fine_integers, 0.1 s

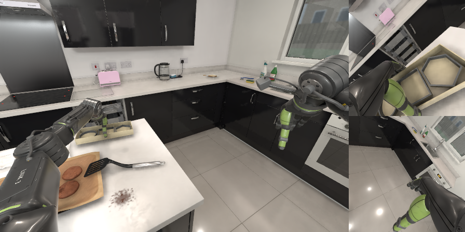R 593 -35 1184, 0 0 -100, 100 0 0, 96, tips 15 -12 123, 21 106 124, 4 106 125, -13 107 122, -28 104 102. L 504 752 989, 2 2 -100, -61 -79 -3, 96, tips 16 16 121, 21 -109 123, 4 -107 125, -13 -107 121, -28 -99 105. Base. Camera 103 52 1443, 76 46 -46, 52 -86 0
59264,-3523,118428,-22206,-22217,71,9600,1494,-1202,12307,2111,10563,12425,395,10632,12533,-1255,10667,12163,-2815,10435,10223,50358,75194,98924,-29466,10014,-173,9600,1594,1603,12069,2052,-10879,12292,353,-10675,12508,-1253,-10708,12115,-2755,-9882,10521,0,0,0

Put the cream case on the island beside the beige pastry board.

59182,-3635,118468,-22206,-22213,62,9600,1492,-1200,12307,2112,10562,12425,393,10631,12533,-1256,10666,12164,-2816,10434,10224,50270,74962,101703,-29461,10023,-213,9376,1333,-156,12395,2004,-9029,12781,383,-9629,12651,-1191,-10252,12265,-2751,-9896,10558,-15,5,0
